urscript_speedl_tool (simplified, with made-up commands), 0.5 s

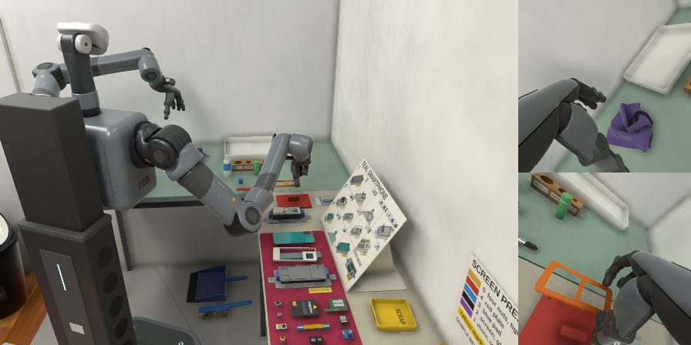R 131 732 1365, 1 100 -2, 13 2 99, 24, tips 16 19 109, 26 72 110, 6 45 65, -13 42 57. L -356 524 1602, 0 100 0, -33 0 -94, 96, tips 17 13 122, 29 -106 123, 6 -107 125, -18 -107 121. Base. Camera 792, -1 45 89, 100 2 0

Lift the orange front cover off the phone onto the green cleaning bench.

right: speedl(in_tool([0.015, 0.168, 0.043, 0.01, -0.02, 0.02]), a=5)
right: rq_move(233)
right: set_thumb([0.001, 0.002, 0.000])
right: set_index([0.000, -0.002, 0.000])
right: set_middle([0.000, 0.000, -0.002])
right: set_ring([0.000, 0.002, -0.003])
left: speedl(in_tool([0.000, 0.000, 0.000, 0.00, 0.00, 0.00]), a=5)
left: rq_move(0)
left: set_thumb([0.000, 0.000, 0.000])
left: set_index([0.000, 0.000, 0.000])
left: set_middle([0.000, 0.000, 0.000])
left: set_ring([0.000, 0.000, 0.000])
set_base([0.000, 0.000, 0.000])
